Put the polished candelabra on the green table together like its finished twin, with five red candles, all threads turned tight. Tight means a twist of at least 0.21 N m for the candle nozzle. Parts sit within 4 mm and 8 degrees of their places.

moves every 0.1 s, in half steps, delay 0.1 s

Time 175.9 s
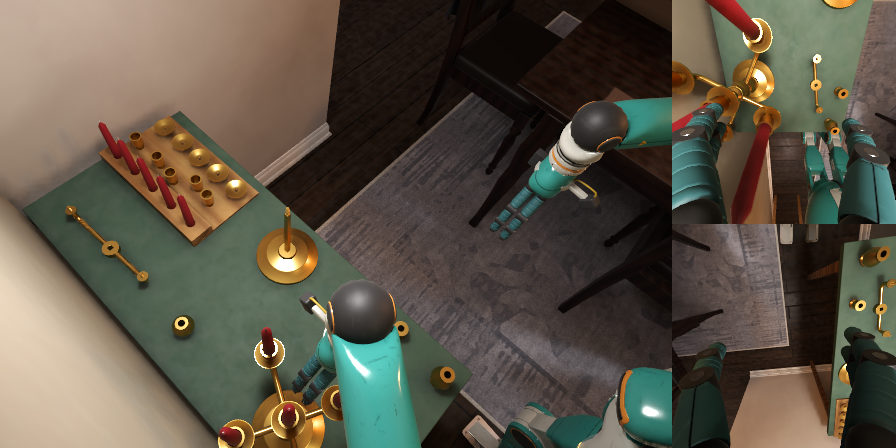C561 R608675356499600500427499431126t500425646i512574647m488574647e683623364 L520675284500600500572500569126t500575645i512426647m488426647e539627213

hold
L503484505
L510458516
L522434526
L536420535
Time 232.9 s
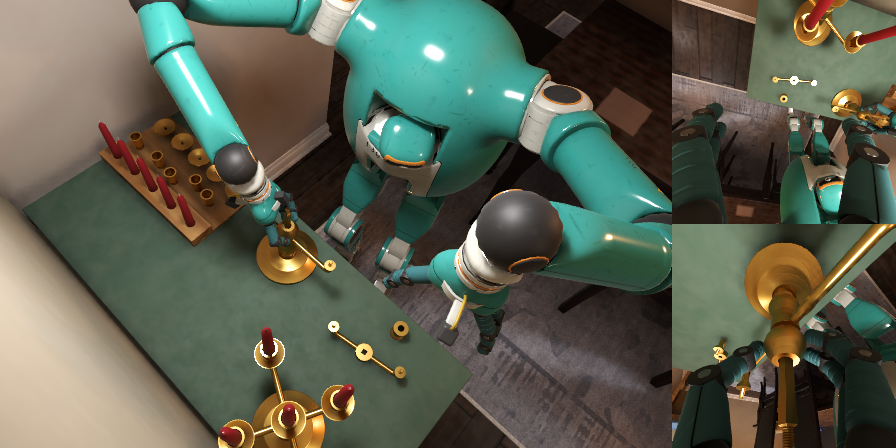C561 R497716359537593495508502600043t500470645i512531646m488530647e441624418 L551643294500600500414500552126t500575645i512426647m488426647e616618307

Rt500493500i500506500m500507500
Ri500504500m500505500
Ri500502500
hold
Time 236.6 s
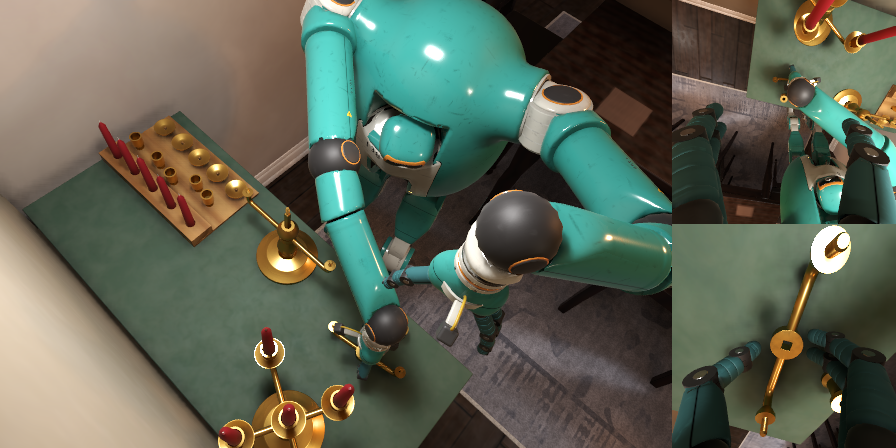C561 R543748302500600500524500597047t500468645i512532646m488532646e518662366 L551643294500600500414500552126t500575645i512426647m488426647e616618307

hold
R500500500m500501500
Rt500504500i500496500m500496500
Rm500495500
Rt500504500i500496500m500495500
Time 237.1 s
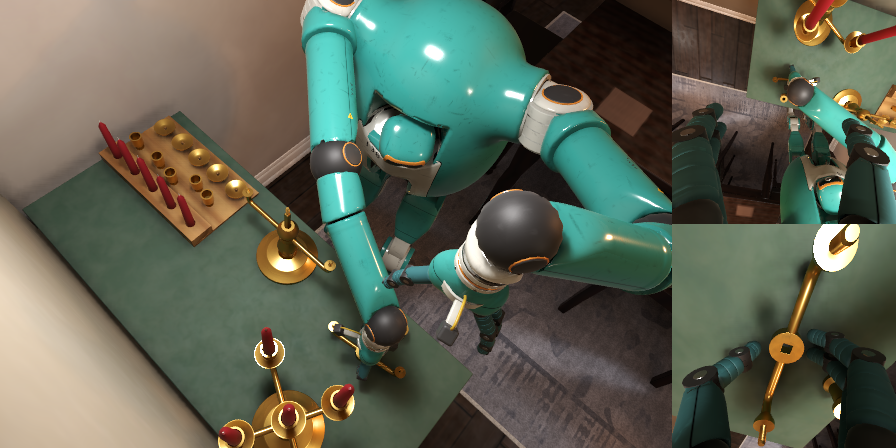C561 R543749302500600500524500597046t500468645i512531646m488531647e518662366 L551643294500600500414500552126t500575645i512426647m488426647e616618307

Rt500504500i500496500m500495500
Rt500504500i500496500m500495500
Rt500504500i500496500m500495500
Rt500504500i500496500m500495500
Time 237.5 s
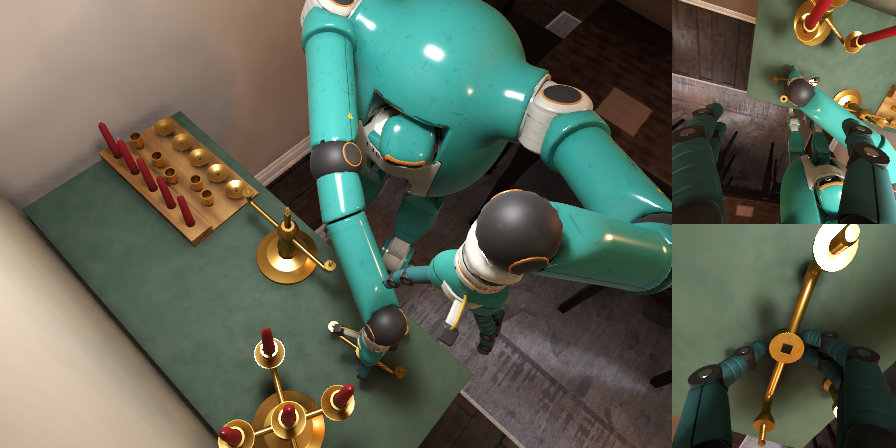C561 R543749302500600500524500597037t500473645i512527646m488526647e518662366 L551643294500600500414500552126t500575645i512426647m488426647e616618307

Rt500504500i500496500m500499500
Rt500504500i500501500m500501500
Rt500500501i500500501m500499500
Rt500507498i500493499m500491498
Rt500515495i500486496m500485496
R500498500t500521491i500483494m500482494
R500486500t500520492i500485495
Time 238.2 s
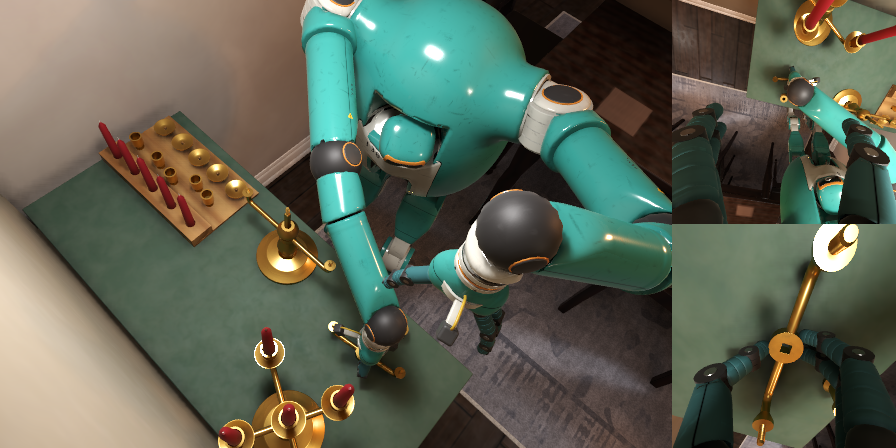C561 R543749302500600500524500597030t500477645i512524646m488523647e518662366 L551643294500600500414500552126t500575645i512426647m488426647e616618307

R500470500t500521491i500484495m500482494
R500462500t500521492
R500464500498500499500
R502478501
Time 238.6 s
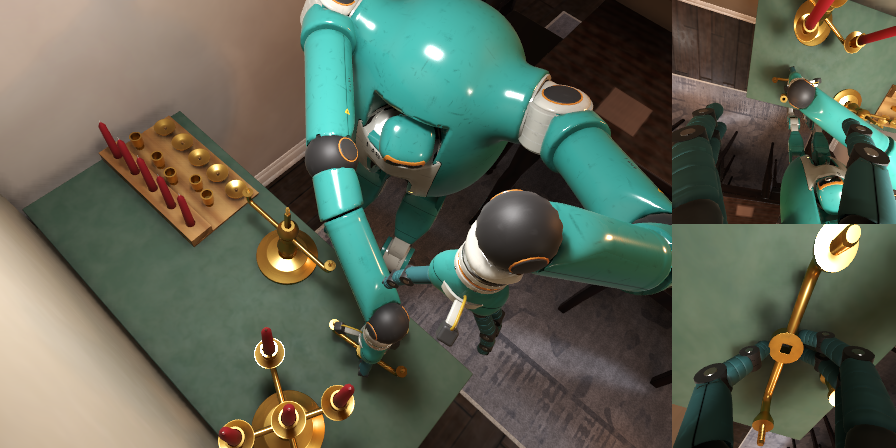C561 R543743302500600500524500597029t500477645i512523646m488523646e514656365 L551643294500600500414500552126t500575645i512426647m488426647e616618307

hold
hold
R500498500
R499496502
R493486505502492501500
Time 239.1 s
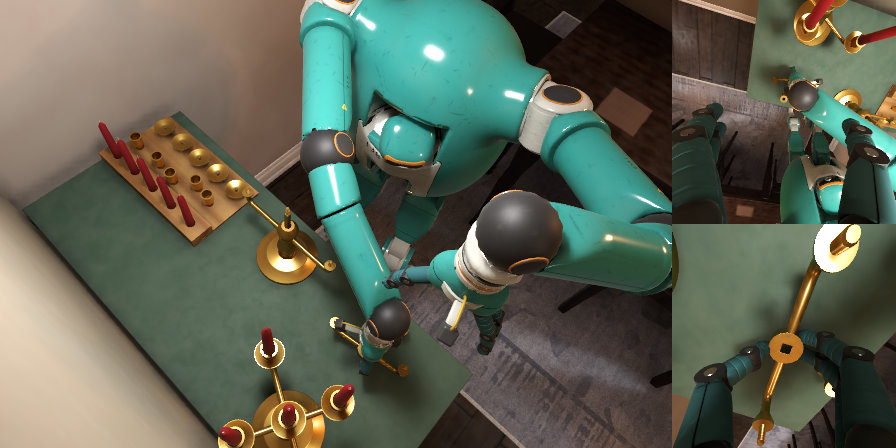C561 R543741302500600499524501597029t500477645i512523646m488523646e513654365 L551643294500600500414500552126t500575645i512426647m488426647e616618307

R485472511502482501500
R471450522500472500500
R459430536501466498500
R453418547501464498500e422406515
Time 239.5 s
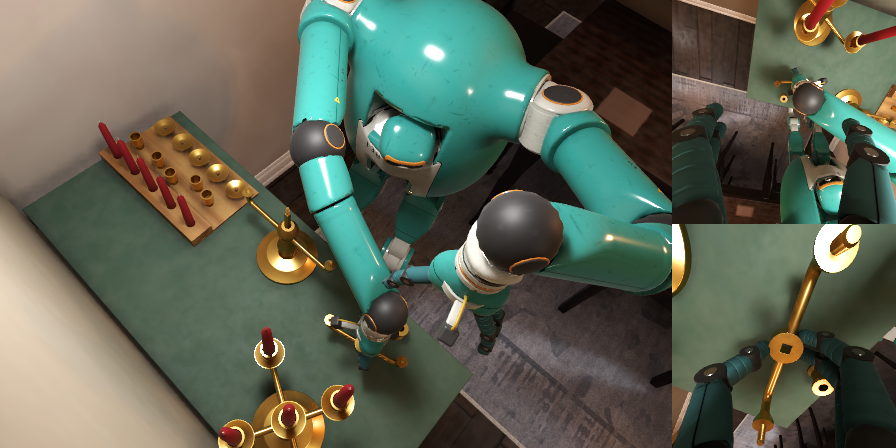C561 R538734305499600500508501600029t500477645i512523646m488523646e502642365 L551643294500600500414500552126t500575645i512426647m488426647e616618307

R455416551503462500500
R458418551503462500500
R462422552503462500500
R464426553503462500500
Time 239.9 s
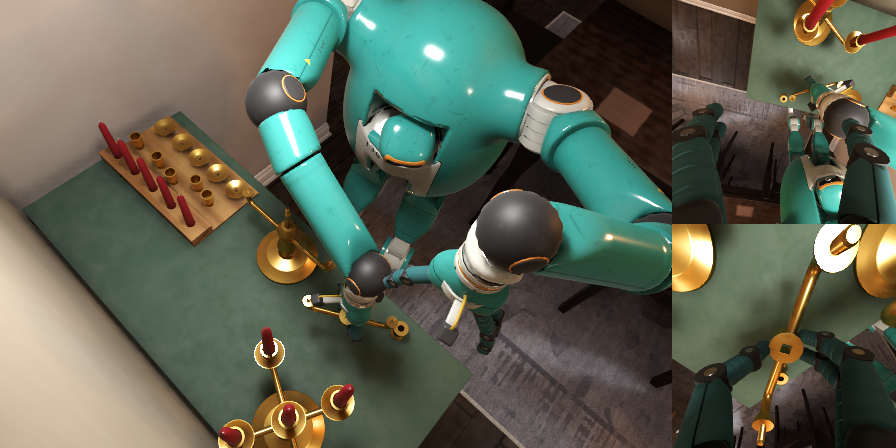C561 R529716316500600500480500598029t500477645i512523646m488523646e487625372 L551643294500600500414500552126t500575645i512426647m488426647e616618307

R466430553501462498500
R469438555500462500500
R471442557502462501500
R470446558503462500500
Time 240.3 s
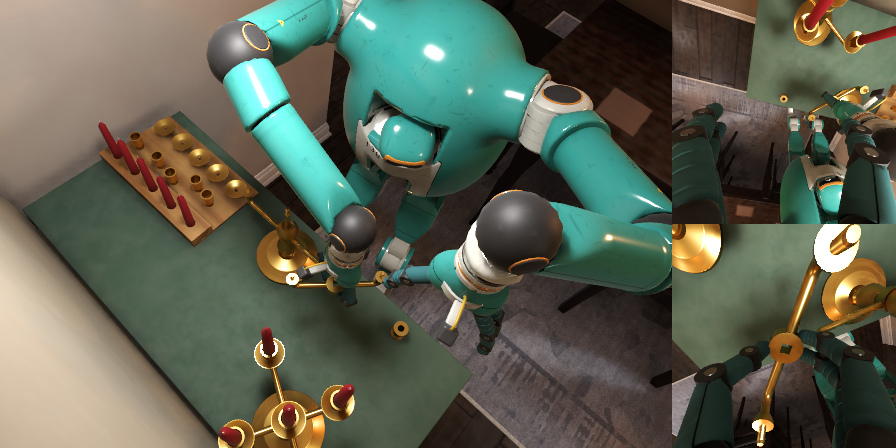C561 R522702328499600499452500588029t500477645i512523646m488523646e475614382 L551643294500600500414500552126t500575645i512426647m488426647e616618307

R470450558503464500500
R467454564503464500500
R465458567503462500500e454468561
R460464573500462500500
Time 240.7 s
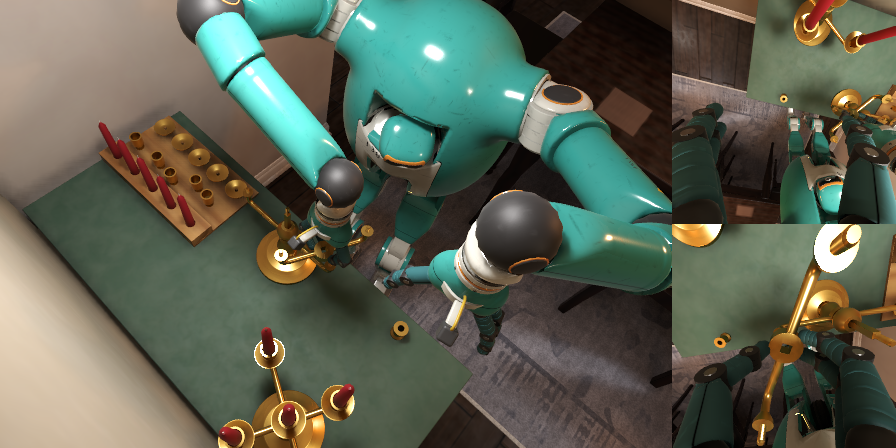C561 R515693340499600500432500574029t500477645i512523646m488523646e467609391 L551643294500600500414500552126t500575645i512426647m488426647e616618307

R456468578500464500500
R449474580502464501500
R447482578502464501500
R458494559502470501500
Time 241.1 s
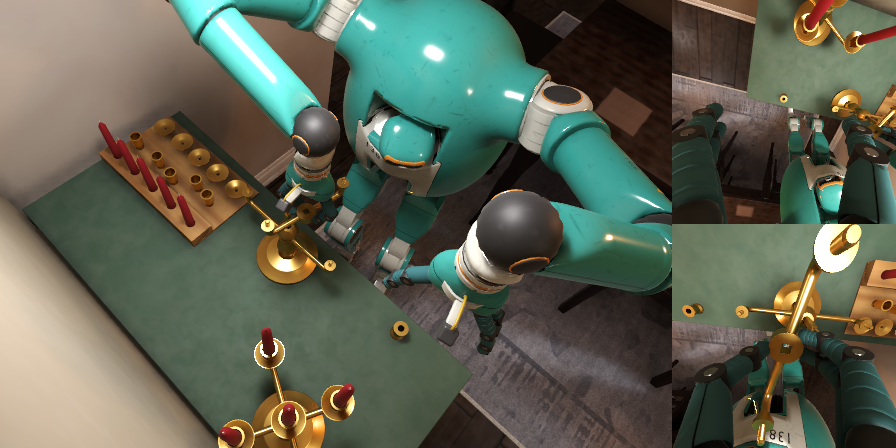C561 R504686358499600499413499549029t500477645i512523646m488523646e452605412 L551643294500600500414500552126t500575645i512426647m488426647e616618307

R475504536502480501500
R489504517502490501500
hold
hold
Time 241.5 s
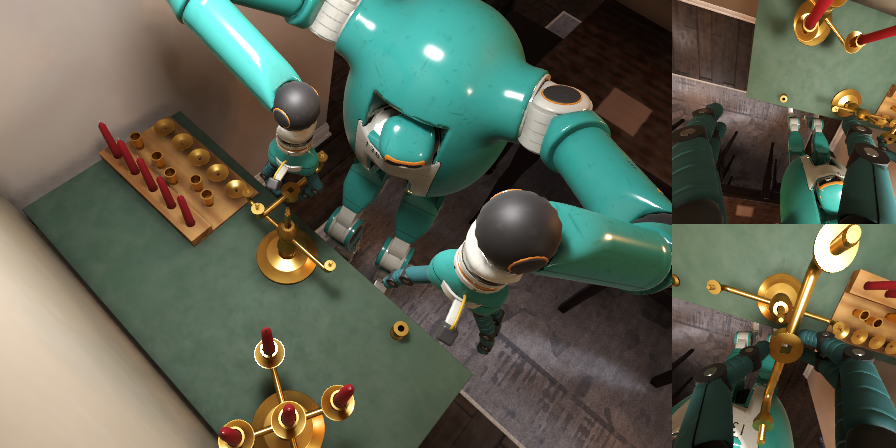C561 R499686366498600499407499537029t500477645i512523646m488523646e449606417 L551643294500600500414500552126t500575645i512426647m488426647e616618307

hold
hold
R500500494
R498500490
R496500489e506496492
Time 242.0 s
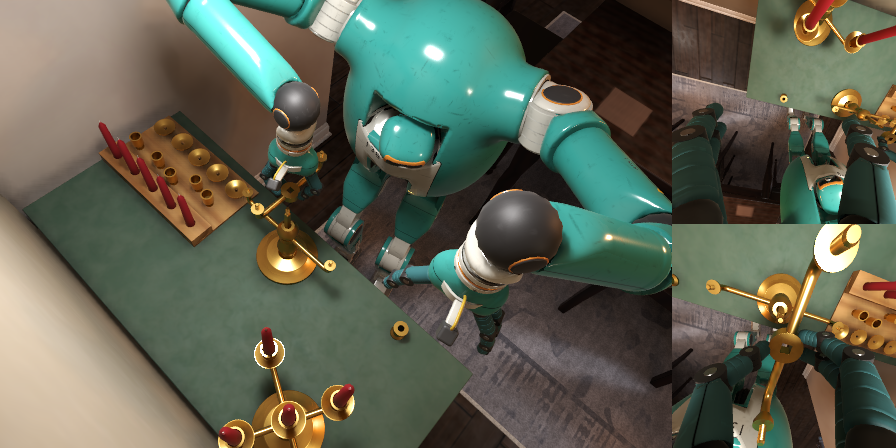C561 R499686365498600499407498537029t500477645i512523646m488523646e449606416 L551643294500600500414500552126t500575645i512426647m488426647e616618307

R498500490
R499500489
R499500489
R499500489502498501500
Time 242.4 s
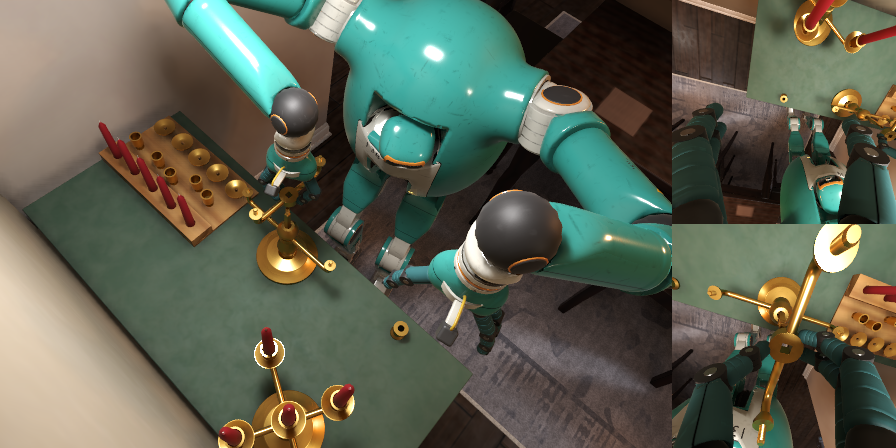C561 R498687362498600499407498537029t500477645i512523646m488523646e450606415 L551643294500600500414500552126t500575645i512426647m488426647e616618307

R499502489
R499502489
R498500490
R498502493
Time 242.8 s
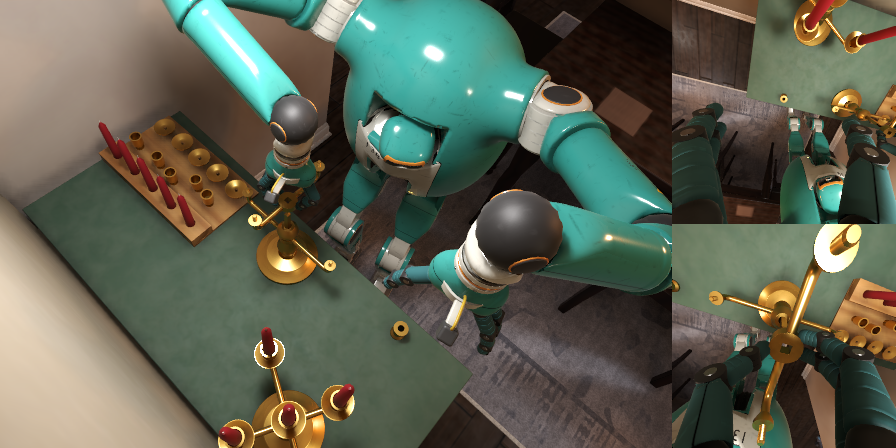C561 R498688360497600500407498536029t500477645i512523646m488523646e451607413 L551643294500600500414500552126t500575645i512426647m488426647e616618307

R500506497
R500508500
R500508500
R500510500
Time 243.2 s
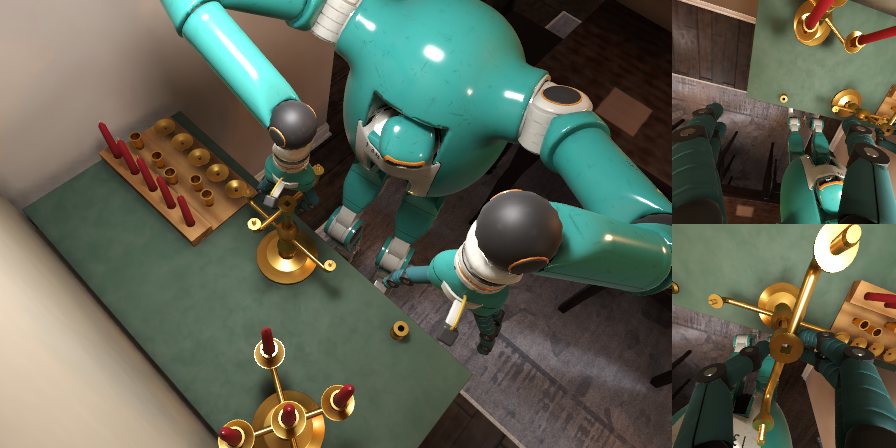C561 R498689359497600500407497536029t500477645i512523646m488523646e451608412 L551643294500600500414500552126t500575645i512426647m488426647e616618307

R502510501
R502508501
R500508500
R500510500
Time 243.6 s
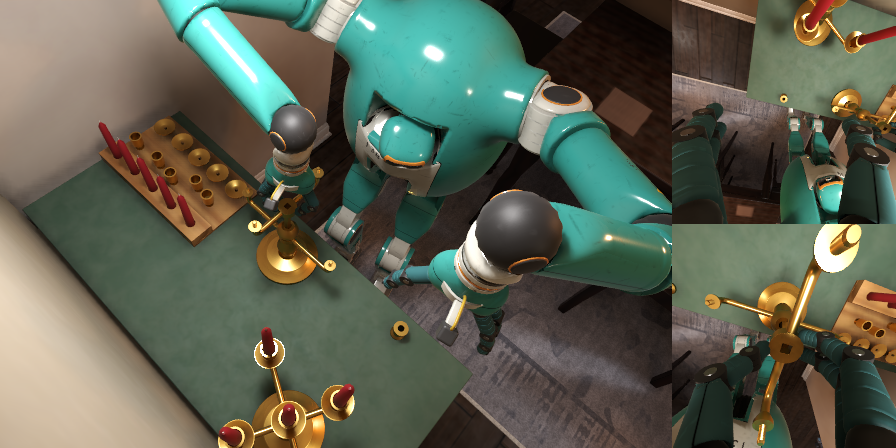C561 R498692359497600500407498536029t500477645i512523646m488523646e451609411 L551643294500600500414500552126t500575645i512426647m488426647e616618307

R500510500
R500508500
R500508500
R502510501
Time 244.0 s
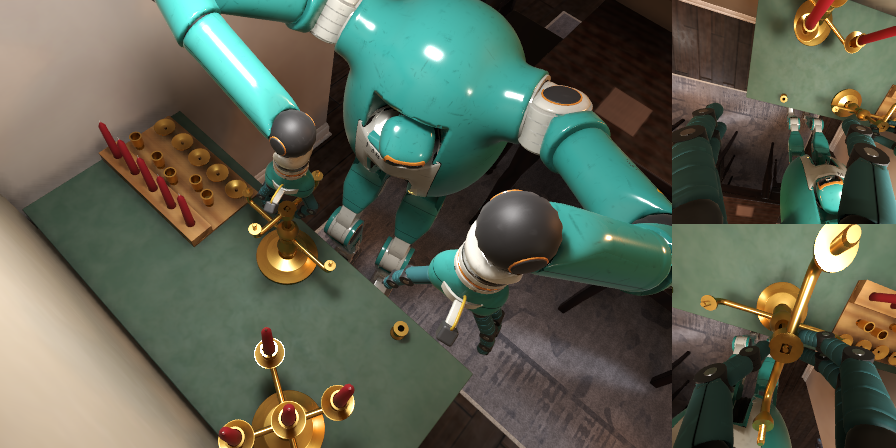C561 R498694359497600500407498536029t500477645i512523646m488523646e450610410 L551643294500600500414500552126t500575645i512426647m488426647e616618307

R502510501
R500508500
R500506500
hold
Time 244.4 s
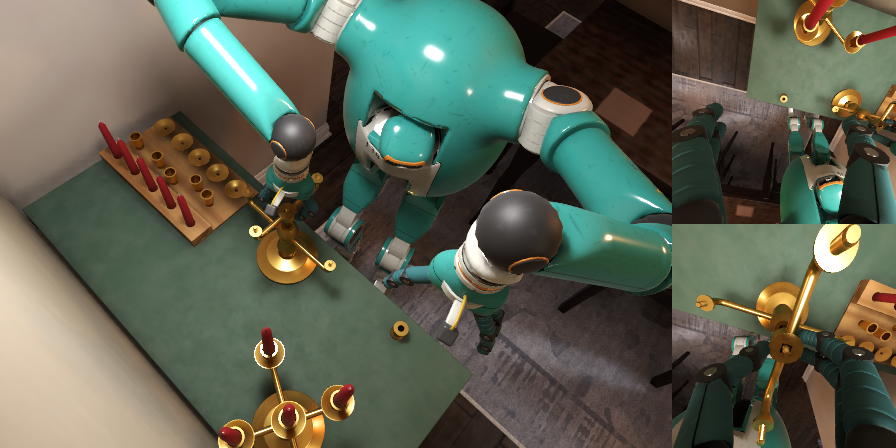C561 R498697359497600500407498536029t500477645i512523646m488523646e450611409 L551643294500600500414500552126t500575645i512426647m488426647e616618307

hold
hold
R500522500e501506493
R500542500e503514484
